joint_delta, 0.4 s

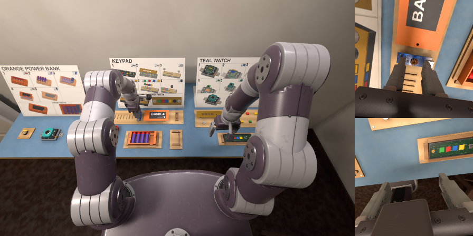R joints 9 12 28 121 0 18 -9, 340 -233 143, 0 0 -100, 0 -100 0, 94. L joints 2 54 18 70 0 37 85, 545 201 45, 1 0 -100, -100 6 -1, 32. Torso joints 715. Base. Camera 13 -4 798, 54 -3 -84, -6 -100 0

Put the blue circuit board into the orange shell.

R500501500499500500500500 L500514502491500492500500 B500500500
